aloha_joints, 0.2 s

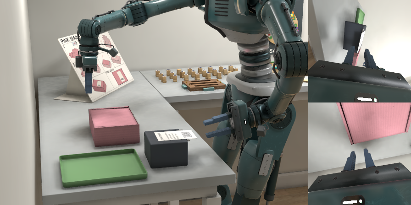R joints 74 16 -82 67 71 -85 53, 563 -78 949, 7 0 -100, 4 100 0, 26. L joints 27 66 -122 121 -78 -92 39, 249 278 887, 98 -6 -20, 20 -2 98, 30. Torso joints 484. Base. Camera 754 1653 1384, -23 -93 -27, -97 24 -2
[0.468, 1.156, -2.133, 2.106, -1.362, -1.599, 0.678, 0.27, 1.283, 0.282, -1.423, 1.177, 1.231, -1.480, 0.929, 0.23, 0.484, 0.000, 0.000, 0.000]

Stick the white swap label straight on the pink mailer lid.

[0.486, 1.146, -2.113, 2.082, -1.344, -1.579, 0.692, 0.24, 1.283, 0.282, -1.423, 1.175, 1.231, -1.480, 0.929, 0.23, 0.484, 0.000, 0.000, 0.000]
